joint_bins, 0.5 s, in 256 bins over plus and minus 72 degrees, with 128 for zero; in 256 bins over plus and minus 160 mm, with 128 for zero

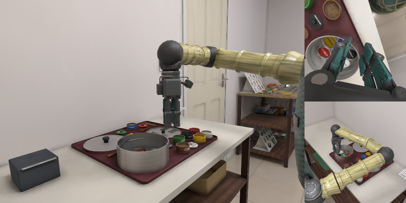R joints 101 31 89 120 101 89 -121, 568 23 172, 0 1 -100, -51 86 1, 30. Torso joints 586. Base. Camera 325 672 361, 43 -89 -17, -90 -43 -4

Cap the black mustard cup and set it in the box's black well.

123 146 125 125 121 128 93 68 129 128 128 128
